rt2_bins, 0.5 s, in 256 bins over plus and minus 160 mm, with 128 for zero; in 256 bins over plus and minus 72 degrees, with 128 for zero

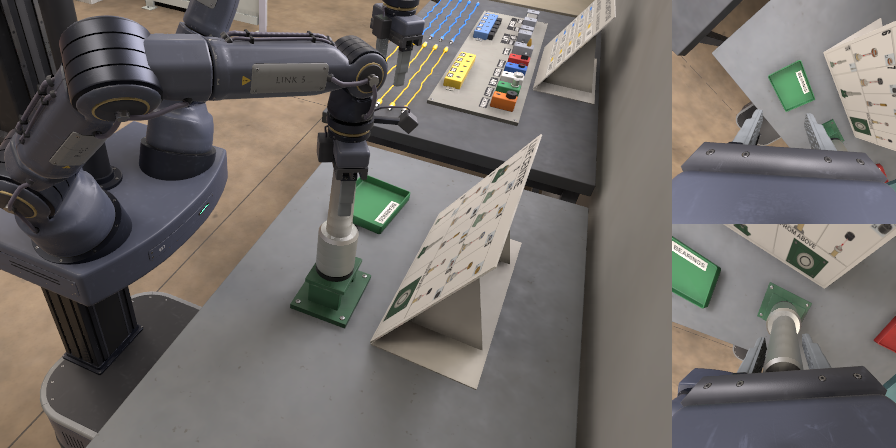R 497 3 231, 0 0 -100, 51 -86 0, 52. L 458 335 312, 0 0 -100, 79 -62 0, 60. Base. Camera 715 -659 747, -25 73 -64, 92 38 8

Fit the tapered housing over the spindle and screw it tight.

0 128 128 128 128 127 128 250 128 128 128 128 128 128 115 128 128 128
